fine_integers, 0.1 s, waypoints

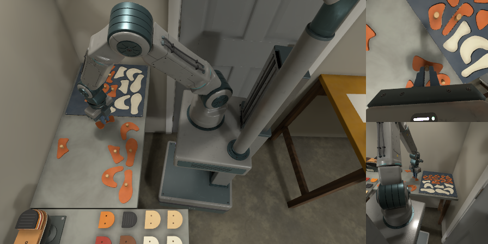R 501 50 866, 0 0 -100, -42 -91 0, 11. Base. Camera 159 539 1687, -1 -55 -84, -99 -11 8
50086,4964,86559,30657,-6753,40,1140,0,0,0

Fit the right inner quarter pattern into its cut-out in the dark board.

50328,2159,86549,31258,-2958,48,4,21,0,-5
